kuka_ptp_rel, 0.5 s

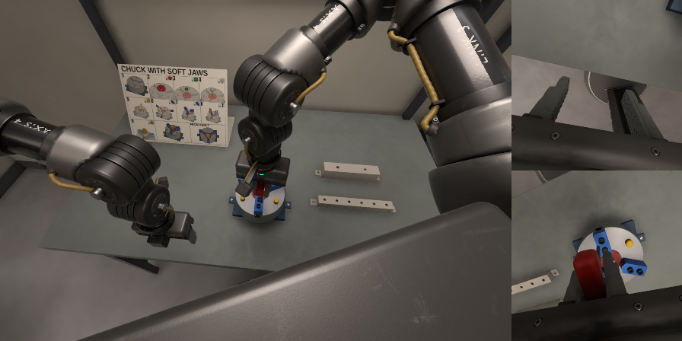R joints 112 12 -117 133 -58 3 -124, 363 -113 1038, -3 2 -100, 50 87 0, 17. L joints 97 11 -114 136 -69 -11 9, 332 121 973, 0 0 -100, -38 -92 0, 69. Torso joints 826. Base. Head -17 56. Camera 119 -22 1511, 54 -17 -83, -30 -96 0

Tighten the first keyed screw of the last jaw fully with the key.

R: PTP_REL {A1 -0.65, A2 -0.80, A3 -0.86, A4 -0.66, A5 0.64, A6 -0.75, A7 -14.99}
R: GRIP(0.0)
L: PTP_REL {A1 -0.01, A2 -0.03, A3 0.01, A4 -0.09, A5 0.00, A6 0.04, A7 -0.05}
